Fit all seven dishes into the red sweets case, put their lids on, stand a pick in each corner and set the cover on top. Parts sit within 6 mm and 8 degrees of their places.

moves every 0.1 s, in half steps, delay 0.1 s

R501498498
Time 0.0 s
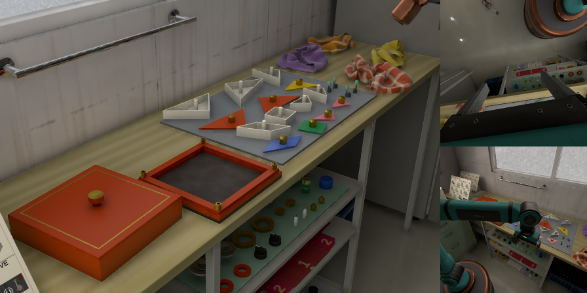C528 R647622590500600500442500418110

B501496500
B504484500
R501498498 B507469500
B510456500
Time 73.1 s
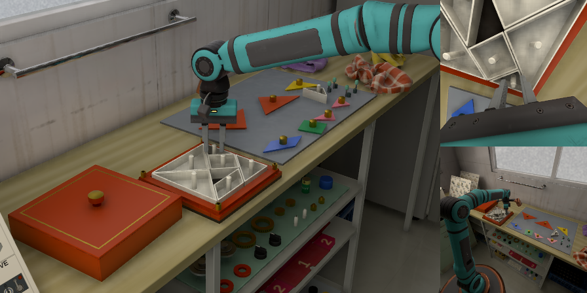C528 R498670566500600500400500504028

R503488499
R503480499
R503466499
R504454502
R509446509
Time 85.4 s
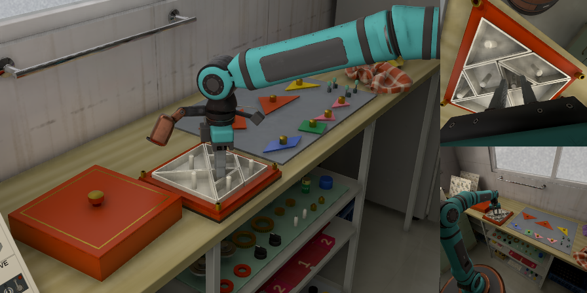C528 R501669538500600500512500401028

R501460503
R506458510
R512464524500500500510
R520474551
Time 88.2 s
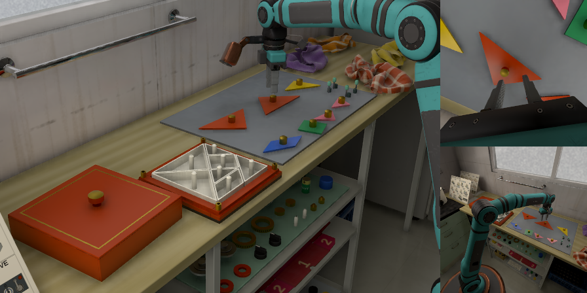C528 R542665657500600499520499402038

R505514512
R502508501
R501504498
hold
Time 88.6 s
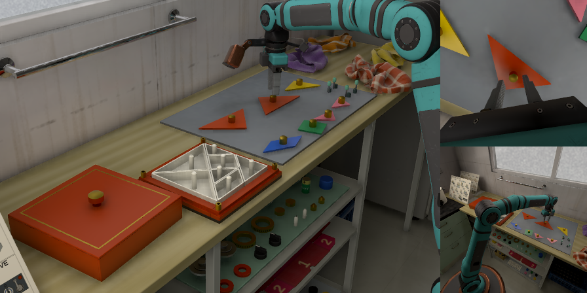C528 R543668659500600500520500402038

hold
hold
R499504497
R499512497
R499522497
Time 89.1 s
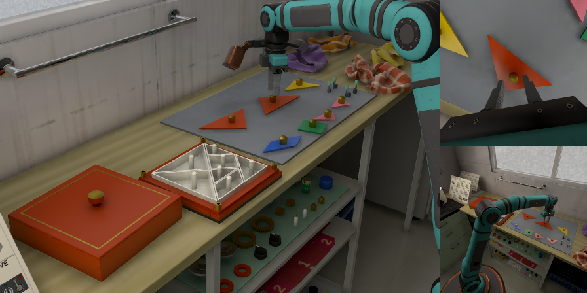C528 R543668659500600500520500402038

R501528498
R501528498
R501522498
R501514498
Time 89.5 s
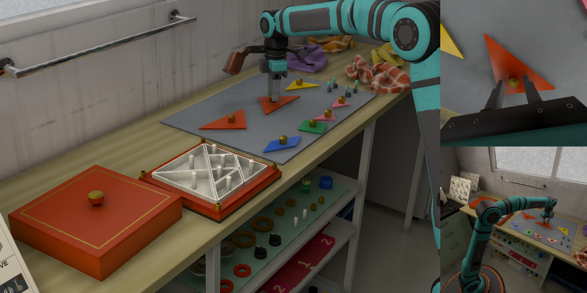C528 R543674660500600500520500402038

R501506498500500500462
hold
R499500497
hold
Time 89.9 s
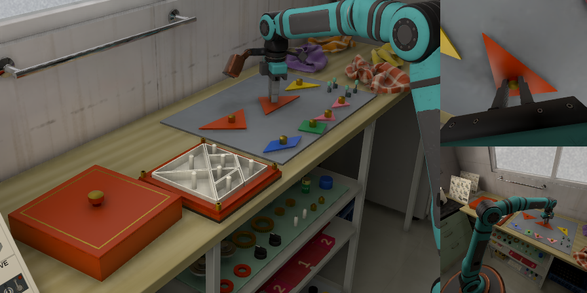C528 R543675660500600500520500402020

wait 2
R499498497
R499490497
R500480496
R497462492500502500500
R496446482500506500500
R485432460500514500500
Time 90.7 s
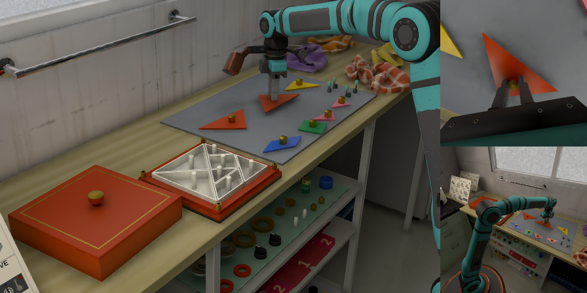C528 R543671659500600499519499402020

R473426436500522500500
R460428409500530500500
R450436388500536500500
R445452376500540500500
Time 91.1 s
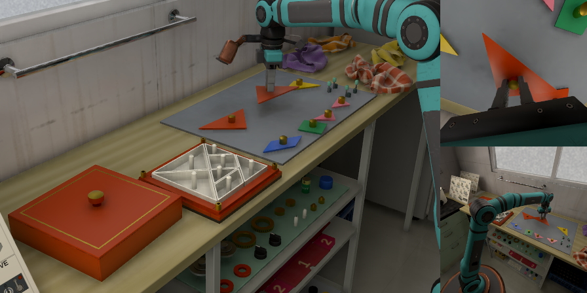C528 R537660647500600500504500400020

R444466371500544500500
R443482368500544500500
R443490368500544500500
R441494367500544500500
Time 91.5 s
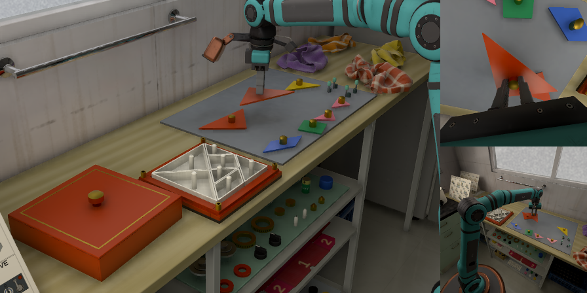C528 R528656626500600500480500402020

R442496366500544500500
R441496367499546502500
R443496368499546502500
R443496368499544502500
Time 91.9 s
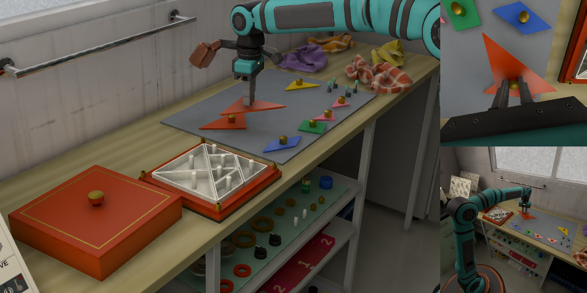C528 R519656605500600500456500410020

R443496368500544500500
R443496368500544500500
R443496368500544500500
R443496368499544502500
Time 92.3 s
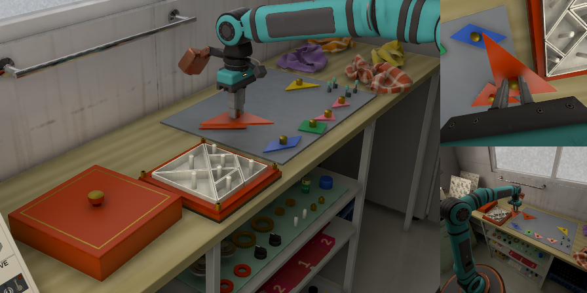C528 R510656584500600500435500424020

R443496368499544502500
R443496368499546502500
R443496368500546500500
R442498370498544499500
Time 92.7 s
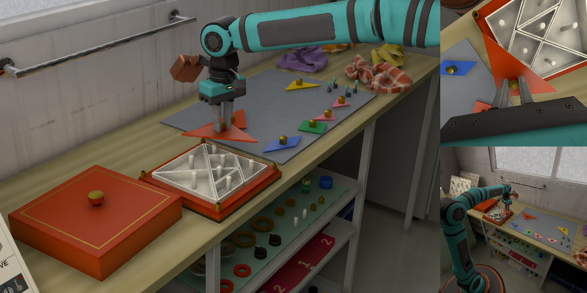C528 R500656563500600500418500443020

R444498371498544499500
R444498374497544501500
R447500377499542502500
R454506394499536502500
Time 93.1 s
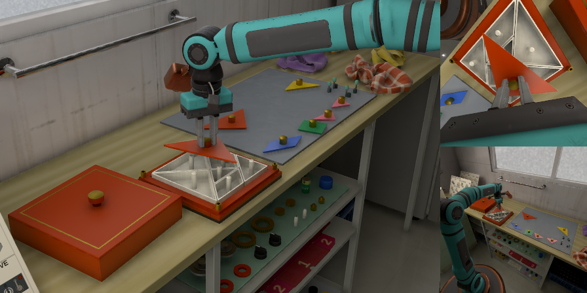C528 R491656542500600500407500464020

R465514416500528500500
R478520448500518500500
R488522471
R497518489
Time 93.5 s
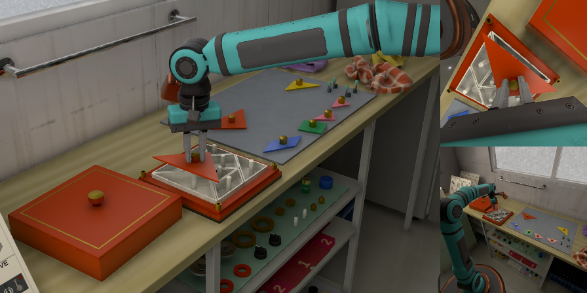C528 R487659532500600500403500476020

R500514496
R503508499
R503504499
hold
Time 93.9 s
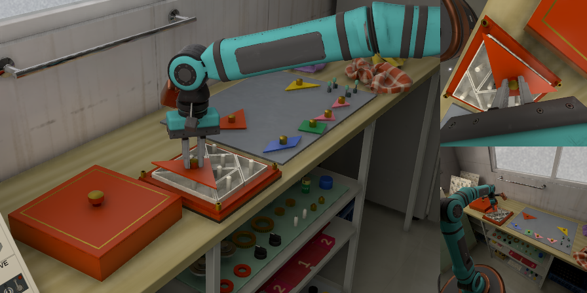C528 R486662531500600500403500477020

hold
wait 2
R503500499
R503506499
R503516499
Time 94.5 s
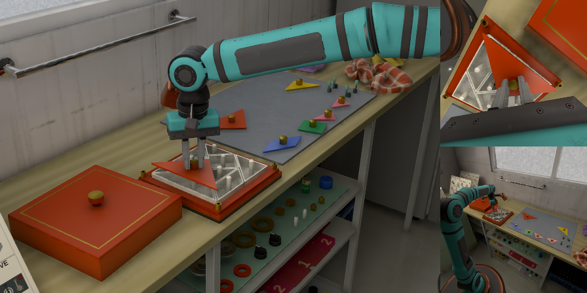C528 R486662531500600500403500477020

R502522501
R502524501
R502522501
R503518499
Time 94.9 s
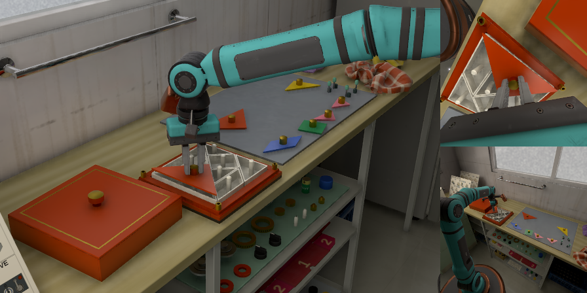C528 R486667531500600500403500477020

R503512499
R503506499
hold
hold
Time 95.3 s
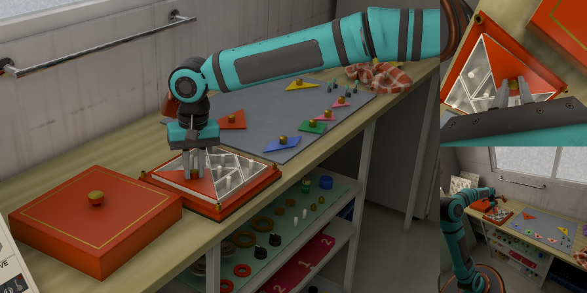C528 R486668531500600500403500477020

R502500501500500500518
hold
hold
hold
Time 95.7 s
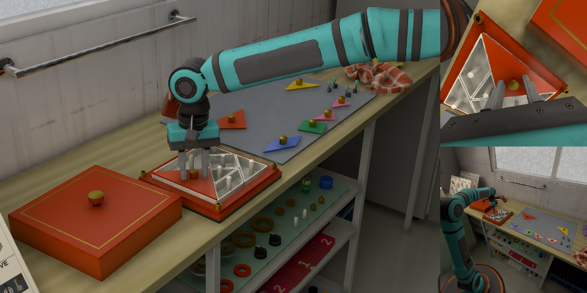C528 R486669531500600500403500477038

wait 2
R503496499
R503490499
R503480499
R502468501
R503458504
R505456512
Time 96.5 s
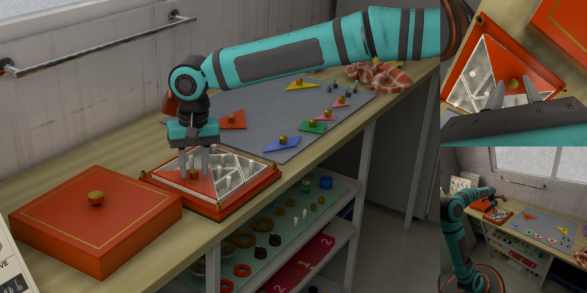C528 R486666531500600500403500477038

R511458526500496500500
R517470554500490500500
R524482583500482500500
R531492609500478500500
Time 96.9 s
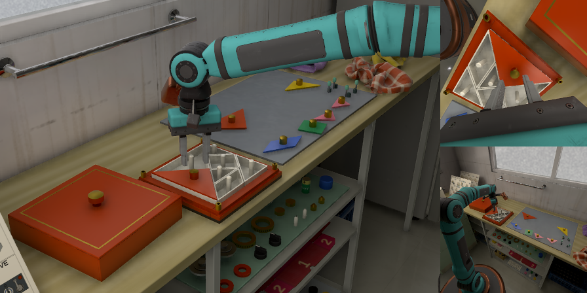C528 R488660536500600500404500474038

R538496626500474500500
R540496634500472500500
R541496637500472500500
R542498640500472500500
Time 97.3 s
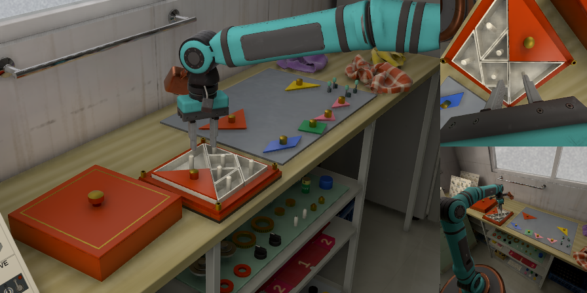C528 R493659556500600499408500460038

R541498641502472501500
R541498641502472501500
R540496639502472501500
R540500639500472500500
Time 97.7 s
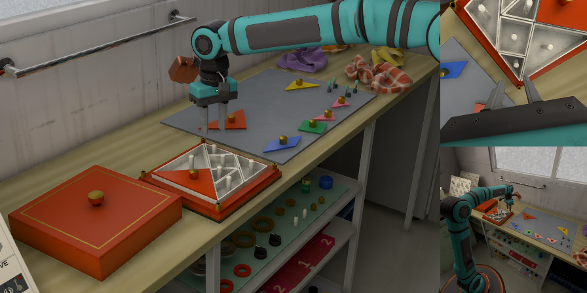C528 R499659578500600499416499446038

R540500639500470500500
R542506640503470499500
R541512637503472499500
R537520628503474499500
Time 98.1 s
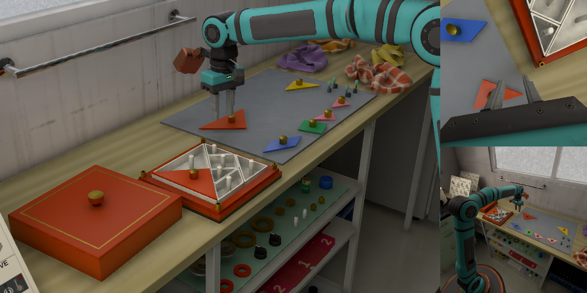C528 R505660601500600499426499433038

R534528612500478500500
R525530585500482500500
R518530557
R509522530502494501500
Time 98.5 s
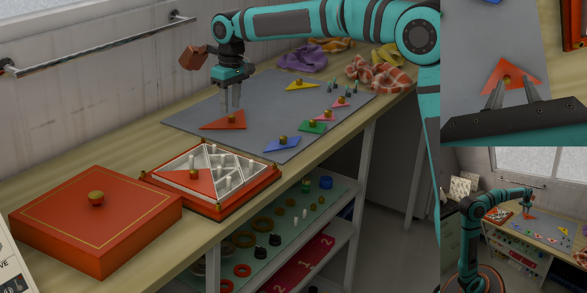C528 R509665618500600499434499425038

R505516512
R503510504
hold
R501502498
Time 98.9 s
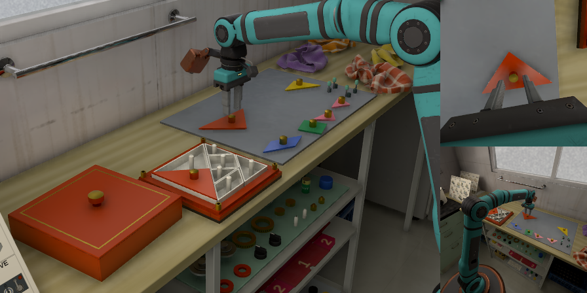C528 R510668621500600499436499423038

hold
hold
hold
R501502498
R501510498
